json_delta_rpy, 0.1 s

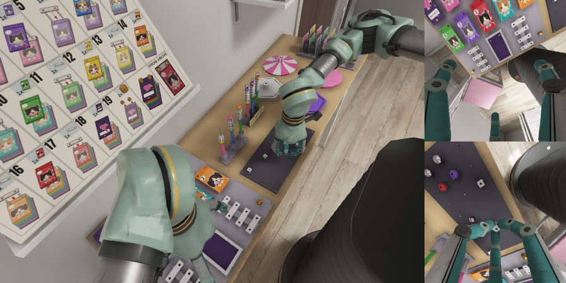R 419 -137 61, 0 1 -100, -50 87 1, 10, tips 0 -11 146, 12 7 146, -12 7 146. L 420 269 257, 0 0 -100, 0 -100 0, 142, tips 0 82 147, 71 -41 147, -71 -41 147. Camera 282 303 699, 45 -42 -79, -79 -59 -14

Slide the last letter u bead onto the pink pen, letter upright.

{"right": {"position": {"x": 14.5, "y": 7.3, "z": 16.8}, "rotation": {"roll": 0.5, "pitch": 0.3, "yaw": 0.0}, "grip": 0.00}}
